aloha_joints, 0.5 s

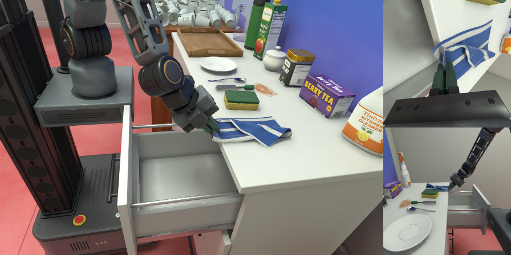R joints 58 22 123 77 36 -35, 382 -319 814, 67 0 -74, 74 0 67, 3. Torso joints 369. Camera 219 -758 1158, 19 78 -60, 98 -19 7
[1.020, 0.389, 2.146, 1.351, 0.626, -0.609, 0.03, 0.369]

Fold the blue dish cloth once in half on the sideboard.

[1.005, 0.358, 2.128, 1.293, 0.631, -0.524, 0.00, 0.369]
